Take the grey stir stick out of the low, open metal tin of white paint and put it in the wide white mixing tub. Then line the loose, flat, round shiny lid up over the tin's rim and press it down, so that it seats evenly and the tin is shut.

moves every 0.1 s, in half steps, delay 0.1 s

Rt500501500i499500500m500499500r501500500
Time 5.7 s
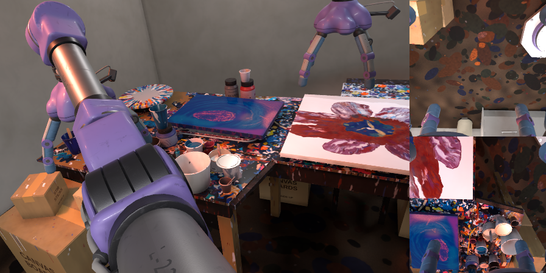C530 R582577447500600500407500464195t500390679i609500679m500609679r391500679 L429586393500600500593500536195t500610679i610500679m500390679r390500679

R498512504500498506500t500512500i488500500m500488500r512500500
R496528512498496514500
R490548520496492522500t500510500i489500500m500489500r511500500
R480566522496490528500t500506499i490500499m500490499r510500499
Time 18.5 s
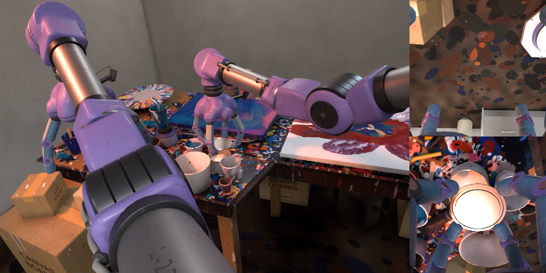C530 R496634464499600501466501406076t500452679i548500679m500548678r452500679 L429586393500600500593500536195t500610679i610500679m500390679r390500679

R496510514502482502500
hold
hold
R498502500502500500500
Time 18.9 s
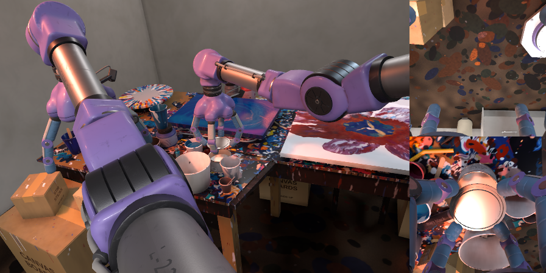C530 R495635467498600501476501403076t500452679i548500679m500548678r452500679 L429586393500600500593500536195t500610679i610500679m500390679r390500679

hold
hold
R500512502
R500528504
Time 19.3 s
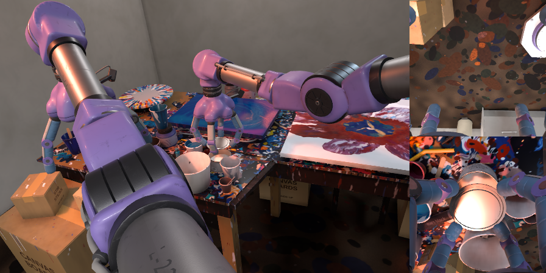C530 R495636467498600502476502403076t500452679i548500679m500548678r452500679 L429586393500600500593500536195t500610679i610500679m500390679r390500679

R502538504500498500500
R502540502
R500534500
R498526500502498500500
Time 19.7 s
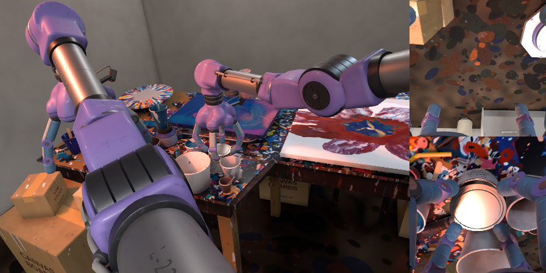C530 R495643468499600502477501403076t500452679i548500679m500548678r452500679 L429586393500600500593500536195t500610679i610500679m500390679r390500679

R500518500
R500512502
hold
hold
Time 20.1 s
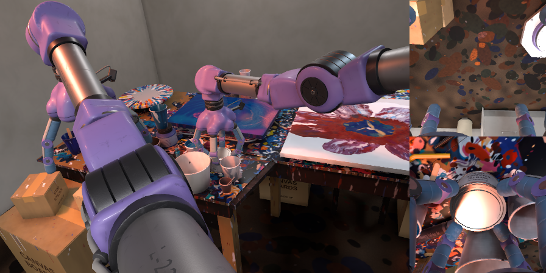C530 R495647468499600502478502403076t500452679i548500679m500548678r452500679 L429586393500600500593500536195t500610679i610500679m500390679r390500679

hold
R500502500t500503499i495499499m500496499r504500499
Rt500501500i498500500m500499500r502500500
Rt500499500i501500500m500501500r499500500
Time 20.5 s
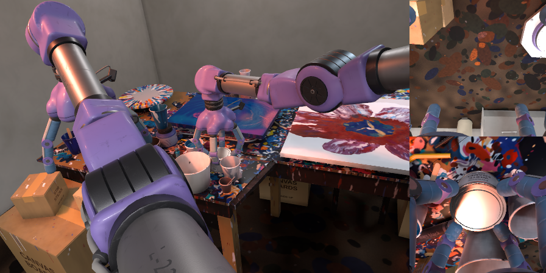C530 R495647468499600502478502403076t500452679i548500679m500548678r452500679 L429586393500600500593500536195t500610679i610500679m500390679r390500679

Rt500497500i503500500m500503500r497500500
Rt500496500i504500500m500504500r496500500
hold
Rt500497500
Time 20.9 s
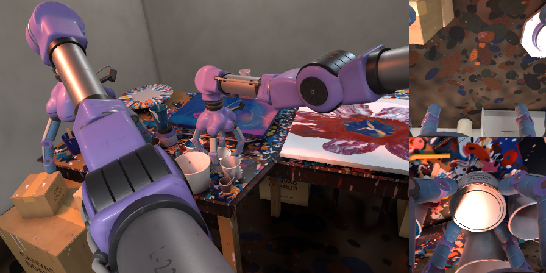C530 R495647468499600502478502403083t500449679i551500679m500551679r449500679 L429586393500600500593500536195t500610679i610500679m500390679r390500679

Ri502500500
R500498500t500499500i501500500r499500500
R500484500
R500472498
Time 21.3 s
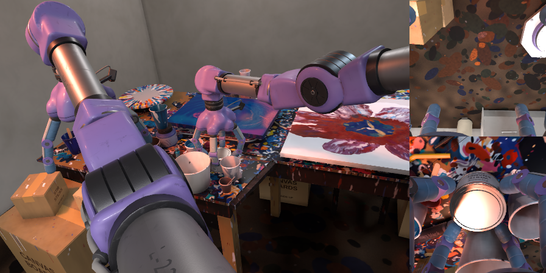C530 R495647468499600502478502403086t500447679i553500679m500553679r447500679 L429586393500600500593500536195t500610679i610500679m500390679r390500679

R500478498m500501500
hold
hold
hold
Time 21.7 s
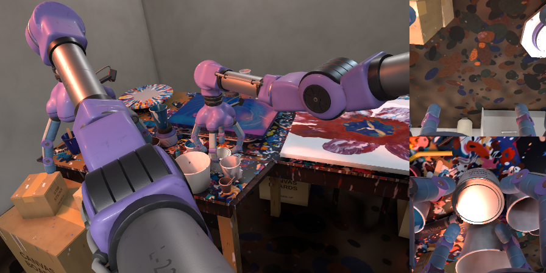C530 R495643468499600503478502403087t500447679i553500679m500553679r447500679 L429586393500600500593500536195t500610679i610500679m500390679r390500679

Rt500506500i494500500m500494500r506500500
Rt500512500i488500500m500488500r512500500
Rt500512500i488500500r512500500
Rt500513500i488500500m500488500r512500500
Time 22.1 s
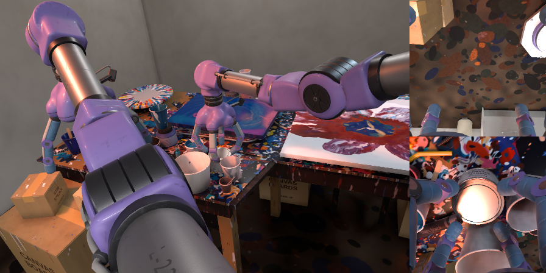C530 R495643467499600502478502403072t500455679i546500679m500546679r454500679 L429586393500600500593500536195t500610679i610500679m500390679r390500679

Rt500512500i488500500m500488500r513500500
Rt500508500i489500500m500488500r511500500
Rt500506500i494500500m500495500r506500500
Rt500501500i499500500m500498500
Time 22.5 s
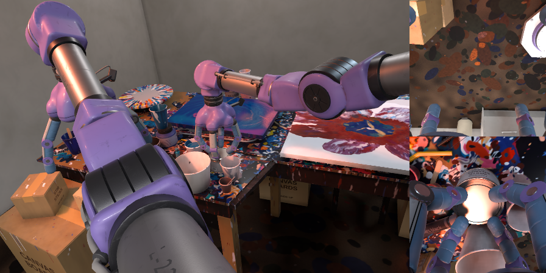C530 R495643467499600502478502403046t500468679i533500679m500533679r468500679 L429586393500600500593500536195t500610679i610500679m500390679r390500679

Rt500505498i494500497m500494497r507500497
Rt500501500i499500500m500499500r501500500
Rt500504499i493500498m500494498r506500498
R502504502500500502500t500506497i490500496m500491496r509500496
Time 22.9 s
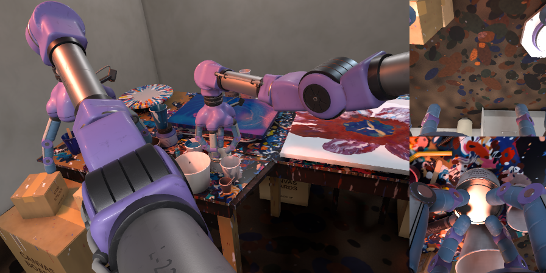C530 R495643467499600502478502403039t500471678i529500678m500530678r472500678 L429586393500600500593500536195t500610679i610500679m500390679r390500679

R502510502t500499501i501500501m500500501r499500501
R502516500t500497501
R500518498
R502526496m500505502r496500501
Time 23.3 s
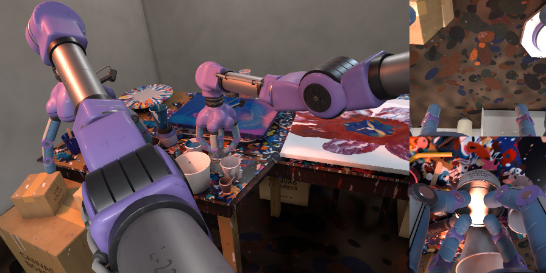C530 R495644468498600503478502403032t500473677i525500677m501526677r474500678 L429586393500600500593500536195t500610679i610500679m500390679r390500679

R504532494498500500500t500496502i507499503m499506503r495500502
R504532494t500496502i508499503m499506503
Rt500495503i509499504m499507504r494500502
Rt500494503m498508504
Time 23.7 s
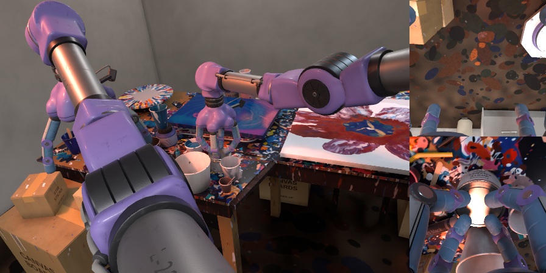C530 R495645468498600502478502403033t500473677i525501676m501526677r473500678 L429586393500600500593500536195t500610679i610500679m500390679r390500679

Ri510498504r493500502
R504530494t500486503i518498504m498516504r487500502
R502512496t500473503i533498504m497531504r473500502
R502492500t500466502i539498503m497537503r468500501
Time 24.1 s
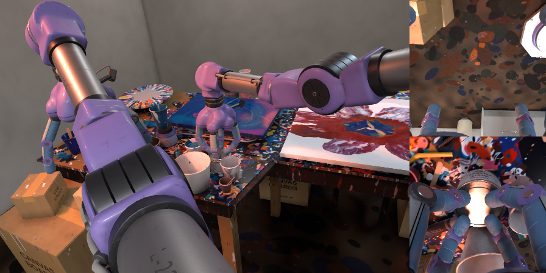C530 R495645468498600502478502403039t500470678i529500677m501528677r468500678 L429586393500600500593500536195t500610679i610500679m500390679r390500679

R502464500t500471500i536499502m498535502
R502438502t500496499i516500500m500515500r496500500
R506416506t500508499i494501499m501495499r506500500
R518410512t500511500i486501499m501487499r509500500
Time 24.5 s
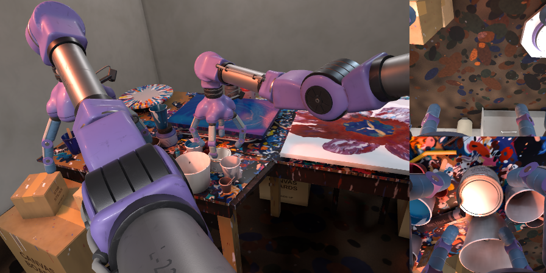C530 R495635468498600502478502403103t500441679i565499680m499564680r443500679 L429586393500600500593500536195t500610679i610500679m500390679r390500679

R530420518i486501499m501488499
R534440522
R522468514t500501500m501497500
R508488506
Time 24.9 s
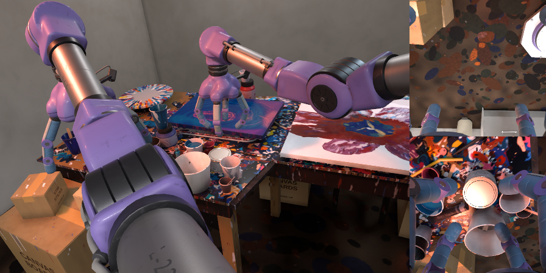C530 R501620472497600502478502403082t500450679i551500679m500551679r450500679 L429586393500600500593500536195t500610679i610500679m500390679r390500679

R502500500
hold
hold
hold
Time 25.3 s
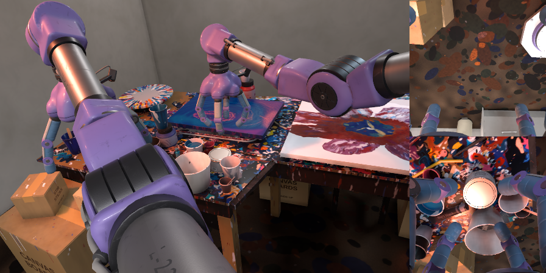C530 R502620472498600502478501403080t500450679i550500679m500550679r450500679 L429586393500600500593500536195t500610679i610500679m500390679r390500679

hold
hold
hold
hold
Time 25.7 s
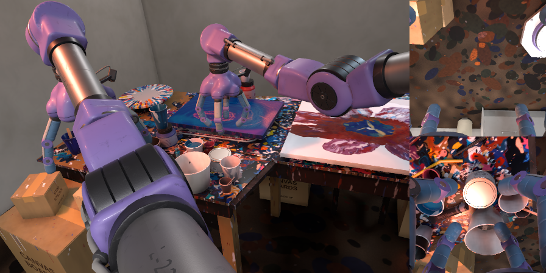C530 R502620472498600502478501403080t500450679i550500679m500550679r450500679 L429586393500600500593500536195t500610679i610500679m500390679r390500679

hold
hold
hold
hold
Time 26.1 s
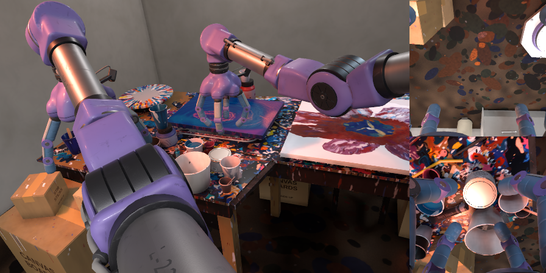C530 R502620472498600502478501403080t500450679i550500679m500550679r450500679 L429586393500600500593500536195t500610679i610500679m500390679r390500679

hold
hold
hold
hold
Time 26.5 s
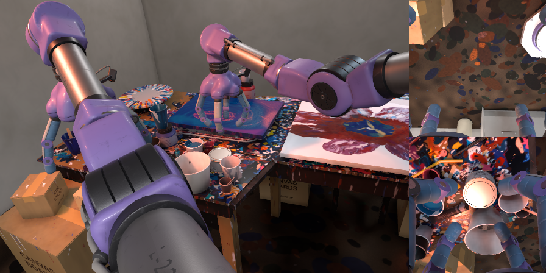C530 R502620472498600502478501403080t500450679i550500679m500550679r450500679 L429586393500600500593500536195t500610679i610500679m500390679r390500679

done
